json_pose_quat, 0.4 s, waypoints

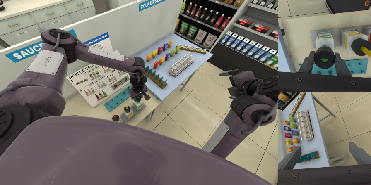R 494 -290 1192, 64 0 -77, -58 -65 -49, 110. L 415 125 959, 0 0 -100, -75 66 0, 43. Base. Camera 119 21 1579, 47 16 -87, 31 -95 0
{"right": {"position": [0.494, -0.290, 1.192], "rotation": [0.143, -0.854, 0.391, -0.311], "gripper": 0.110}, "left": {"position": [0.415, 0.125, 0.959], "rotation": [0.001, -0.414, 0.910, -0.001], "gripper": 0.043}, "base": [0.000, 0.000, 0.000]}

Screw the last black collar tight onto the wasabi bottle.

{"right": {"position": [0.494, -0.290, 1.191], "rotation": [0.143, -0.854, 0.391, -0.310]}, "left": {"position": [0.414, 0.125, 0.930], "rotation": [0.002, -0.415, 0.910, -0.001], "gripper": 0.037}}
